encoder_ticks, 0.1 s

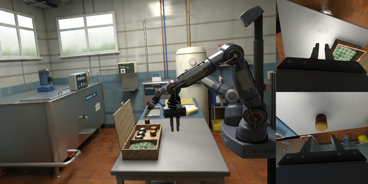R joints 22 52 1 58 -14 31 -12, 707 -445 955, 56 -6 -83, 11 99 0, 58. L joints -16 23 -24 94 -6 62 -83, 473 257 1052, 2 -10 -100, 98 19 0, 18. Torso joints 562. Base. Camera 468 1398 1433, 16 -98 -15, -99 -15 -8
2300,2636,2061,2706,1885,2396,1908,58,1871,2312,1776,3115,1983,2756,1103,18,562,0,0,2048

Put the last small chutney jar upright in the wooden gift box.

2303,2649,2061,2706,1885,2384,1907,58,1870,2313,1776,3115,1983,2756,1103,18,561,0,0,2048
